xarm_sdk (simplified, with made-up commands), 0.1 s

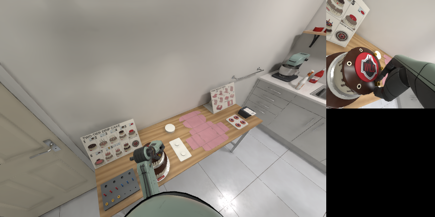R 488 133 1034, 3 -34 -94, 100 9 0, 15, tips 19 33 149, 21 80 150, 8 53 88, -13 49 79. Base. Head 13 42. Camera 112 19 1816, 72 17 -67, 22 -97 0
arm.set_servo_cartesian([487.7, 132.7, 1033.7, 179.9, 20.1, 95.1])
arm.set_gripper_position(108)
arm.move_thumb(19.3, 32.5, 149.0)
arm.move_index(20.8, 79.8, 150.3)
arm.move_middle(7.9, 52.9, 87.8)
arm.move_ring(-13.3, 48.6, 78.8)
base.move(0.0, 0.0, 0.0)
head.move(12.9, 42.0)

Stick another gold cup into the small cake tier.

arm.set_servo_cartesian([487.7, 132.8, 1037.1, 179.9, 20.1, 95.1])
arm.move_thumb(19.5, 32.5, 149.0)
arm.move_index(20.7, 79.9, 150.3)
arm.move_middle(7.9, 52.9, 89.1)
base.move(-0.1, 0.0, 0.0)
head.move(12.8, 42.1)
